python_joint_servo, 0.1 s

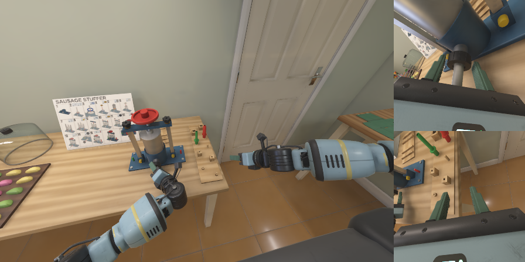R joints 115 66 -123 118 24 -30 91, 525 -283 873, 67 28 -69, 14 -96 -26, 44. L joints 57 8 -69 80 -40 -88 29, 587 98 815, 87 43 -26, 0 -52 -86, 56. Torso joints 442. Base. Head -12 40. Camera 177 -18 1364, 75 -16 -64, -21 -98 0
right.servo_j([2.001, 1.156, -2.155, 2.063, 0.417, -0.531, 1.592])
right.gripper.move(0.044)
left.servo_j([0.990, 0.143, -1.196, 1.403, -0.705, -1.534, 0.512])
left.gripper.move(0.056)
torso.move(0.442)
base.move(0.000, 0.000, 0.000)
head.move(-0.208, 0.697)

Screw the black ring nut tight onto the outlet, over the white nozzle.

left.servo_j([0.924, 0.189, -1.067, 1.537, -0.606, -1.417, 0.675])
head.move(-0.210, 0.696)
